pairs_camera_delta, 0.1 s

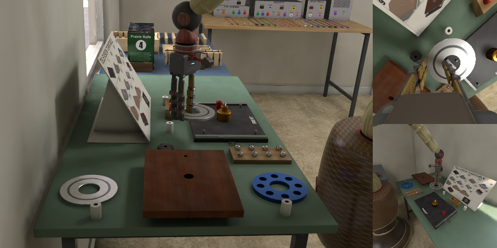R -8 -41 1297, -4 91 40, 60 -30 74, 44. Base. Camera 577, 4 -92 -38

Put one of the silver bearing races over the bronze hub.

position x=+36 y=-20 z=+42 rotation rx=+0.6 ry=+0.2 rz=-0.5 grip=-9 | base forward=+0 left=+0 turn_left=+0.0
